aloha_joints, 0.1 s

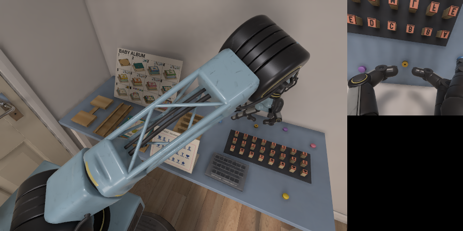R joints 47 59 24 72 -24 55 -110, 744 -456 849, -1 3 -100, 1 100 3, 31, tips 0 -29 158, 30 124 157, 0 26 160, -30 124 157. Torso joints 506. Base. Camera 51 -281 1540, 63 26 -73, 34 -94 -4
[0.825, 1.037, 0.416, 1.252, -0.412, 0.962, -1.912, 0.20, 0.000, -0.029, 0.158, 0.030, 0.124, 0.157, 0.000, 0.026, 0.160, -0.030, 0.124, 0.157, 0.506, 0.000, 0.000, 0.000]

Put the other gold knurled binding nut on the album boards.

[0.822, 1.045, 0.414, 1.249, -0.414, 0.955, -1.910, 0.20, 0.000, -0.028, 0.157, 0.030, 0.124, 0.157, 0.000, 0.026, 0.160, -0.030, 0.124, 0.158, 0.506, 0.000, 0.000, 0.000]
